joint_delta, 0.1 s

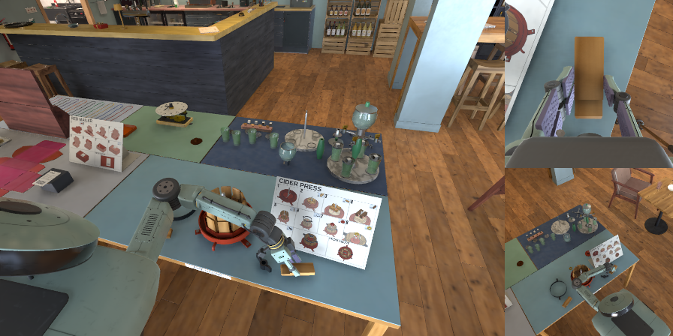R joints -10 101 90 115 -91 -59 -31, 528 -443 58, 3 -47 -88, -97 -21 8, 41. Torso joints 607. Base. Camera -30 -437 952, 76 19 -62, 21 -98 -4

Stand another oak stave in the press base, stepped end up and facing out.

R483504474528482493400491 B500500500
